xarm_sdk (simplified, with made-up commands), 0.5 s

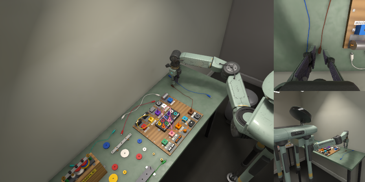R 802 -184 76, 0 1 -100, 2 100 1, 24. Base. Camera 208 680 1129, 53 -42 -73, -72 -68 -14
arm.set_servo_cartesian([802.2, -183.7, 75.8, 179.7, 0.1, 179.0])
arm.set_gripper_position(167)
base.move(0.0, 0.0, 0.0)

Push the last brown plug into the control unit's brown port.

arm.set_servo_cartesian([811.7, -180.3, 21.1, 179.9, -0.2, 168.5])
arm.set_gripper_position(68)
